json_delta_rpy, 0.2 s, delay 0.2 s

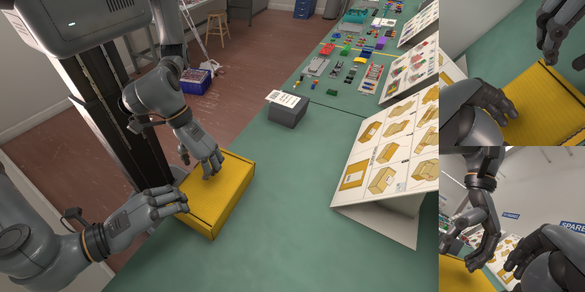R 435 -173 937, 20 71 -67, 35 59 73, 25, tips 17 26 124, 25 67 124, 6 68 125, -14 68 121. L 398 -57 913, -16 -2 -99, -98 -8 16, 48, tips 17 -14 124, 26 -78 125, 6 -79 124, -15 -79 121. Base. Camera 664 -266 1347, -45 51 -73, 80 60 -6

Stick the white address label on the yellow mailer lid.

{"right": {"position": {"x": -0.7, "y": 1.0, "z": 1.1}}, "left": {"position": {"x": 3.7, "y": 13.4, "z": 5.0}, "rotation": {"roll": 0.0, "pitch": -3.2, "yaw": -0.5}}}
